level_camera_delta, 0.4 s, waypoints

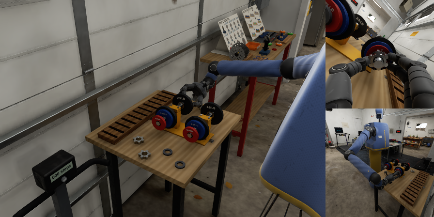R 138 725 1343, -56 1 -83, -66 -61 45, 41, tips 0 -34 175, 15 29 177, -15 29 177. Base. Camera 831, 0 50 86, 100 -1 0

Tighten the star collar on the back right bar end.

R502498497496499494485t500518495i500484495m500485496 B500500500
